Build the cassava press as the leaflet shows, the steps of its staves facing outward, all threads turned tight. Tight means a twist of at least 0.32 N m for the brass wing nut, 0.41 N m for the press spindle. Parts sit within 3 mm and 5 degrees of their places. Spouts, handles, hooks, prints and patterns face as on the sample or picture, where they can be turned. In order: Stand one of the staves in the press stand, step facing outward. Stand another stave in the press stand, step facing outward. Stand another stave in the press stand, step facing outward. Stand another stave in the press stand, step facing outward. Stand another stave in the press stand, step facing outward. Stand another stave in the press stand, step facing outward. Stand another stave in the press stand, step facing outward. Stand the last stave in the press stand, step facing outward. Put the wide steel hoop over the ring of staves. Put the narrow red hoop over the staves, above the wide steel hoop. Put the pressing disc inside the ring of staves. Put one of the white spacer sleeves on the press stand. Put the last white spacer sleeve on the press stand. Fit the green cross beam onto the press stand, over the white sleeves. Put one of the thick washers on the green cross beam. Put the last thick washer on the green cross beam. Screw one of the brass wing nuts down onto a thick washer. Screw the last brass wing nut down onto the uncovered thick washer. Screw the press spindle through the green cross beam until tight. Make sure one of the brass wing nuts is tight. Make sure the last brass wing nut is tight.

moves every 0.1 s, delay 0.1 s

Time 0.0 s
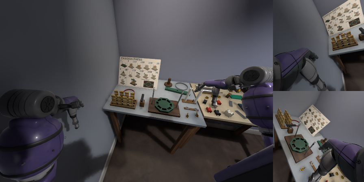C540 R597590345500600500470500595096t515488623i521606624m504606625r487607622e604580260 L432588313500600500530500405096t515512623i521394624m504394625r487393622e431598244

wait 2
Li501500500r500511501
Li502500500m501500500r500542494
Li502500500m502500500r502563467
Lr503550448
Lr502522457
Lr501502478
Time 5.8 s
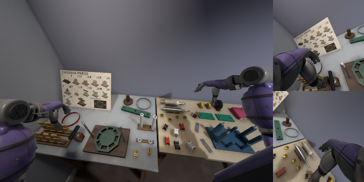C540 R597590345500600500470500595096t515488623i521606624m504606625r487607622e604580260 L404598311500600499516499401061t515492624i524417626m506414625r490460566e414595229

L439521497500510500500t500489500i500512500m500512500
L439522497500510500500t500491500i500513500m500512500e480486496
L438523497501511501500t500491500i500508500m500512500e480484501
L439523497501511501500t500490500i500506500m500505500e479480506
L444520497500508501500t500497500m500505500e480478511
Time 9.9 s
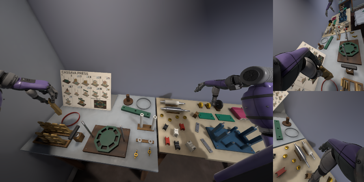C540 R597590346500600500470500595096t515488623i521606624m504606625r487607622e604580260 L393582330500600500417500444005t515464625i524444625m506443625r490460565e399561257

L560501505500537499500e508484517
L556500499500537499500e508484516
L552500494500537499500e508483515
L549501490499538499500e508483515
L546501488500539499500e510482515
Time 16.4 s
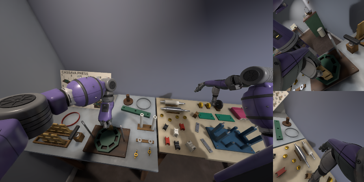C540 R597590345500600500470500595096t515488623i521606624m504606625r487607622e604580260 L457618320502600503508497600005t515464625i524444625m506443625r490460565e429548283

hold
hold
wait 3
L500503500
L500506500
L500507500
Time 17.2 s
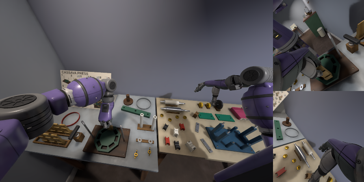C540 R597590345500600500470500595096t515488623i521606624m504606625r487607622e604580260 L457619320503600503508497600005t515464625i524444625m506443625r490460565e429548283

L500506500
L500504500t500499500i500501500e502499501
L500503500t500501500i500499500m500499500
Lt500501500i500498500m500498500
L500500500t500502500i500497500m500497500
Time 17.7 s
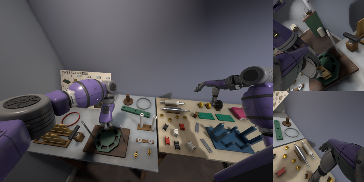C540 R597590346500600500470500595096t515488623i521606624m504606625r487607622e604580260 L457622320503600503508497600007t515465625i524444625m506443625r490460565e430549284

L500495500t500503500i500497500m500497500
L499489500t500505500i500495500m500496500
L497482501500499500500r500500501
L492479502500496500500t500502499
L482484506500486500500
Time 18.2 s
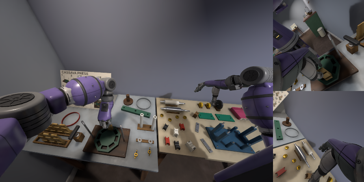C540 R597590345500600500470500595096t515488623i521606624m504606625r487607622e604580260 L456615321502600504505496600017t515470625i524438625m506438625r490460565e427545283

L473492509499475500500
L470497509499466500500e483500493
L472499508500463500500e480500491
L474500508500462500500e478502489
L474501508500461500500e477503487
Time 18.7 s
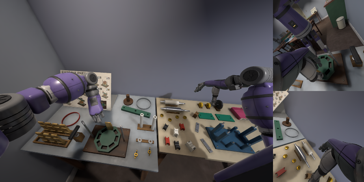C540 R597590346500600500470500595096t515488623i521606624m504606625r487607622e604580260 L443613325500600503454497589018t515470624i524437625m506437625r490460566e420545280

L473500507500461500500e474502484
L473499506500461500500e471501481
L474501504499461499500e469502477
L473500503500460499500e467501473
L473499501500461500500e467499469
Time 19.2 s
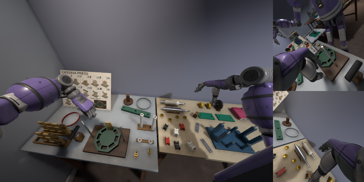C540 R597590345500600500470500595096t515488623i521606624m504606625r487607622e604579260 L427612328498600502404498528018t515470624i524437625m506437625r490460566e402546268

L472499500500461500500e468498467
L472501498500461499500e470498464
L473500497501462499500e473495463
L473500495500461499500e475493462
L474501493500461499500
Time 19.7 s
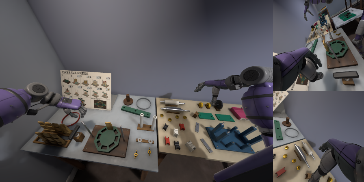C540 R597590346500600500470500595096t515488623i521606624m504606625r487607622e604580260 L412613327498600500410499456018t515470624i524437625m506437625r490460566e387544249

L474500492500461500500
L474499492501461500500
L475500491501461499500
L474502491500462499500e491485476
L472504491500466499500e494487482
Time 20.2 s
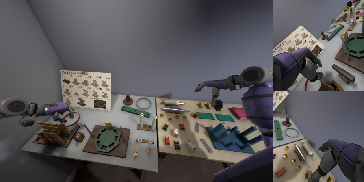C540 R597590345500600500470500595096t515488623i521606624m504606625r487607622e604580260 L398613322499600500462499408018t515470624i524437625m506437625r490460566e379538232

L474507492501472499500
L481511493501482499500
L489510496500492500500
L496506499
hold
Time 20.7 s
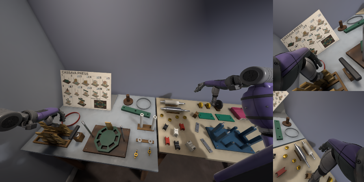C540 R597590346500600500470500595096t515488623i521606624m504606625r487607622e604580260 L389617319500600500489500401018t515470624i524437625m506437625r490460566e378537228

hold
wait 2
L500504500
L501509500500501500500
L501514500
L500515500t500498500i500503500m500503500
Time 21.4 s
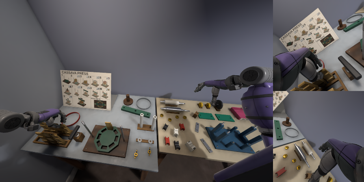C540 R597590346500600500470500595096t515488623i521606624m504606625r487607622e604580260 L390621319500600500488500401018t515470624i524437625m506437625r490460566e379539229

L499513500t500496500i500505500m500505500
L500509500i500505500m500505500
L501505500t500496500i500505500m500505500
L500502500t500497500i500505500m500505500
Lt500497500i500506500m500505500
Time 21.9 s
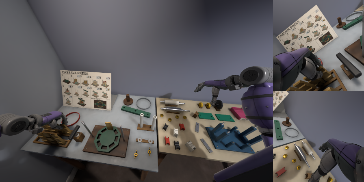C540 R597590346500600500470500595096t515488623i521606624m504606625r487607622e604580260 L390625319500600500488500401006t515465624i524444626m506444626r490460566e379541231

Lt501500500i499502500m500501500
Li499500499m500500499
Lt500499499r500500499
L500499500
L500493500
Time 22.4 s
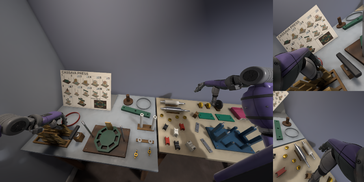C540 R597590346500600500470500595096t515488623i521606624m504606625r487607622e604580260 L390625319500600500488500401006t515466624i524445625m506445625r490460565e379541231

L501486501500501500500
L507480505500505500500
L515477511500510500500
L522482517499520500500
L526489521499530500500
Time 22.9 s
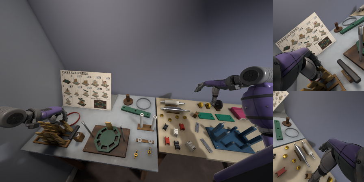C540 R597590346500600500470500595096t515488623i521606624m504606625r487607622e604580261 L394616322499600500477500403006t515466624i524445625m506445625r490460565e379539231

L528495522500536500500
L530495522501540500500e517513539
L531496520500540500500e522511542
L532495518500540500500e528510545
L534496512500539500500e530508541
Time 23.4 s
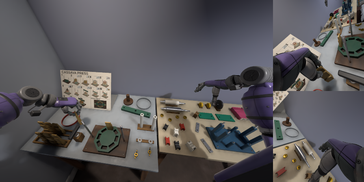C540 R597590345500600500470500595096t515488623i521606624m504606625r487607622e605579260 L410613333500600500420499439006t515466624i524445625m506445625r490460565e387544249

L536496506500540500500e532505539
L535497498500540500500e531502533
L534495492500540500500e528499527
L532496486500540500500e523498521
L532497481500540500500
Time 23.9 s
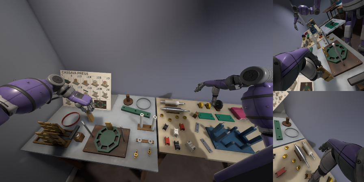C540 R597590346500600500470500595096t515488623i521606624m504606625r487607622e604579260 L428611334500600500400500509006t515466624i524445625m506445625r490460565e403546268

L529496479500539500500
L528497477500539500500
L528499476499534500500e509497507
L528502475499529500500e506497505
L520507482500518500500
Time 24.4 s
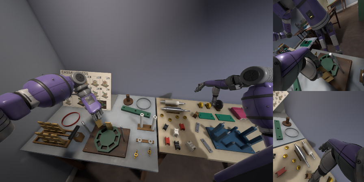C540 R597590345500600500470500595096t515488623i521606624m504606625r487607622e604579260 L444609321501600500429500571006t515466624i524445625m506445625r490460565e410545274

L511511490500507500500
L504509496
hold
L500500500500500500500
L500500500
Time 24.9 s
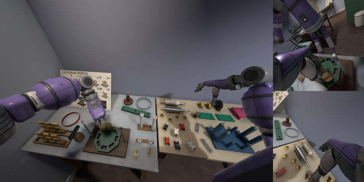C540 R597590345500600500470500595096t515488623i521606624m504606625r487607622e604579260 L448613318501600500438500578006t515466624i524445625m506445625r490460565e411546274

hold
hold
hold
L500502500499501500500
L500503500499502500500
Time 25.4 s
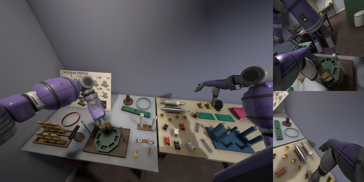C540 R597590345500600500470500595096t515488623i521606624m504606625r487607622e604579260 L448613318501600500438500579006t515466624i524445625m506445625r490460565e411546275

L501503499
L500503500
L500505500
L500506500
L500505500
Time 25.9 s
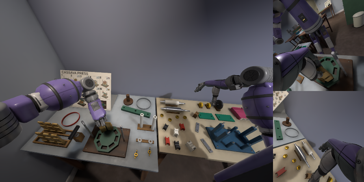C540 R597590345500600500470500595096t515488623i521606624m504606625r487607622e604579260 L449615318501600499439501580006t515466624i524445625m506445625r490460565e412548275

L500505500
hold
hold
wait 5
L500498500
L500497500
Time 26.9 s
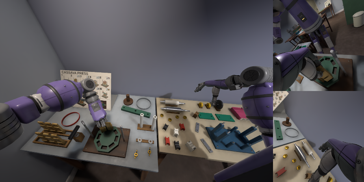C540 R597590345500600500470500595096t515488623i521606624m504606625r487607622e604579260 L449617318501600499439501580006t515466624i524445625m506445625r490460565e413549275

L500497500
hold
hold
hold
hold
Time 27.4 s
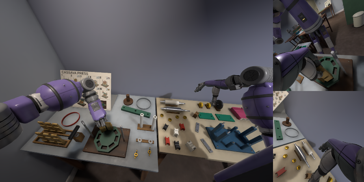C540 R597590345500600500470500595096t515488623i521606624m504606625r487607622e604579260 L449616317501600499439501579006t515466624i524445625m506445625r490460565e412548275

L500500500501500501500
L501500500501501502500
L501501500
L501502500501500501500
L500504500
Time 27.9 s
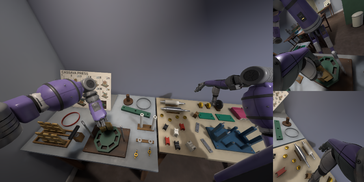C540 R597590345500600500470500595096t515488623i521606624m504606625r487607622e604579260 L449616318499600501440499580006t515466624i524445625m506445625r490460565e412548275

L499506500
L500506500
L500505500
hold
L500501500
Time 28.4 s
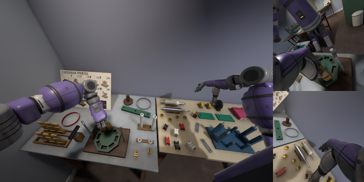C540 R597590345500600500470500595096t515488623i521606624m504606625r487607622e604579260 L449619318498600501440498580006t515466624i524445625m506445625r490460565e413549275

hold
hold
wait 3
L500502500
L500505500
L500507500
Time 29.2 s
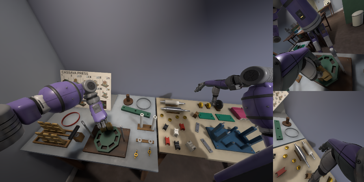C540 R597590345500600500470500595096t515488623i521606624m504606625r487607622e604579260 L449619318498600501440498580006t515466624i524445625m506445625r490460565e413550275

L500506500
L500504500
L500502500t500501500i500499500m500499500
L500501500t500502500i500498500m500498500
L500500500t500503500i500497500m500497500
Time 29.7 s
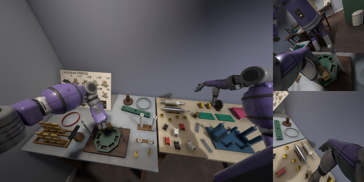C540 R597590345500600500470500595096t515488623i521606624m504606625r487607622e604579260 L449622318498600501440498580007t515467624i524444625m506444625r490460565e414551275

L500494500t500504500i500494500m500493500
L499487500t500502500i500494500r500500501e496490500
L495481502500499500500
L488478504500496500500
L475484508500487500500
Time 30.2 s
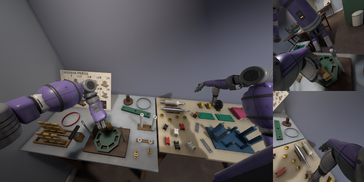C540 R597590345500600500470500595096t515488623i521606624m504606625r487607622e604580260 L448617318498600501439498579017t515470624i524438625m506437625r490460565e412548275

L464491512500477500500
L460497513500469499500
L461500513500465499500e481499484
L460500512500463500500e480498482
L460499511500463500500e479499481
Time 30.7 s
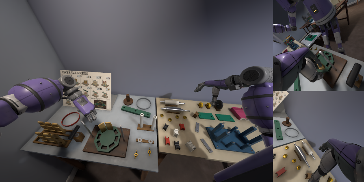C540 R597590345500600500470500595096t515488623i521606624m504606625r487607622e604580260 L430612324499600500411499545018t515470624i524437625m506437625r490460566e404546269

L460500509500463500500e478500478
L460500507501463500500e478499476
L459500505501463500500e478498473
L460500502500464500500e479498472
L460501499500463500500e479497470
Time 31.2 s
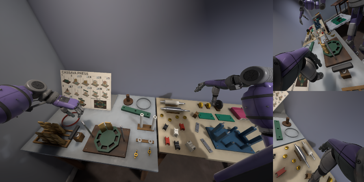C540 R597590346500600500470500595096t515488623i521606624m504606625r487607622e604580260 L408612328499600499403499477018t515470624i524437625m506437625r490460566e393545257

L459499498501462500500e480494468
L459500495501463500500
L459501493501463500500
L461500493501464500500
L461501492500464500500
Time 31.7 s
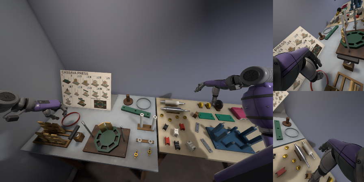C540 R597590345500600500470500595096t515488623i521606624m504606625r487607622e604580260 L386612326500600499440499420018t515470624i524437625m506437625r490460566e383543240

L460504492500468500500
L462508492501475500500e496495490
L472511494500485500500
L486511497500494501500
L496508499
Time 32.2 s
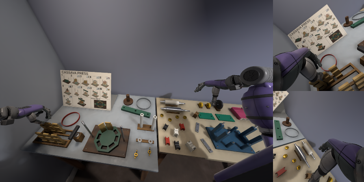C540 R597590345500600500470500595096t515488623i521606624m504606625r487607622e605580260 L366616322500600500488500401018t515470624i524437625m506437625r490460566e380541233

L499503500500500500500
hold
hold
hold
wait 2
L500504500
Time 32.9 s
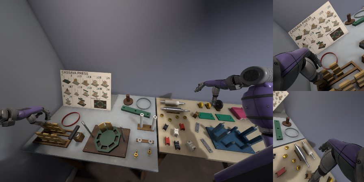C540 R597590345500600500470500595096t515488623i521606624m504606625r487607622e604579260 L366617322500600500488500401018t515470624i524437625m506437625r490460566e380542233

L501509500
L501513500
L500515499t500498500i500502500m500502500
L500512499t500496500i500504500m500504500
L500509500i500504500m500504500
